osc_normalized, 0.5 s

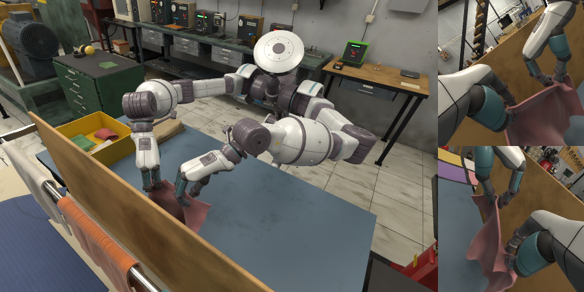R 1012 12 271, 4 5 -100, 67 74 6, 0, tips 22 52 151, 32 70 155, 6 68 153. L 1008 155 307, 27 -13 -95, -87 39 -30, 0, tips 22 -50 152, 31 -69 154, 6 -64 153. Base. Camera 1312 462 825, -65 -45 -61, -60 80 5

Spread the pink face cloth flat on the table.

[-0.033, 0.002, -0.152, 0.000, 0.000, 0.000, 1.00, 0.000, 0.000, 0.000, 0.000, 0.000, 0.000, 0.000, 0.000, 0.000, -0.037, -0.002, -0.151, 0.000, 0.000, 0.000, 0.99, 0.000, 0.000, 0.000, 0.000, 0.000, 0.000, 0.000, 0.000, 0.000, 0.000, 0.000, 0.000]
